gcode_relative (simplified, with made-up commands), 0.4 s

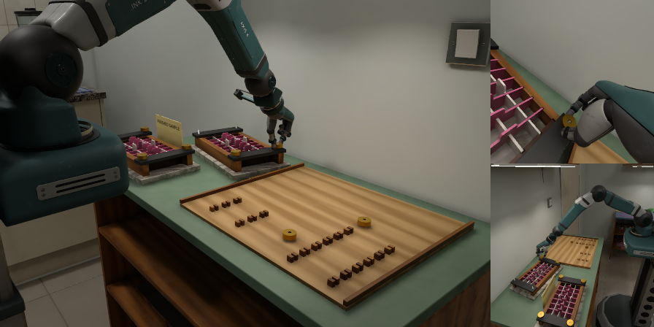R 728 185 898, 3 18 -98, 100 1 3, 10, tips 11 29 124, 18 63 125, 7 45 63. Base. Camera -123 -663 1254, 61 72 -33, 76 -65 -1

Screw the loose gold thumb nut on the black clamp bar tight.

G91 G1 X0.0 Y0.0 Z0.0 A0.0 B0.0 C0.0 S0.0
M100 (index) 0.2 -2.9 -0.7
M100 (base) 0.0 0.0 -0.1
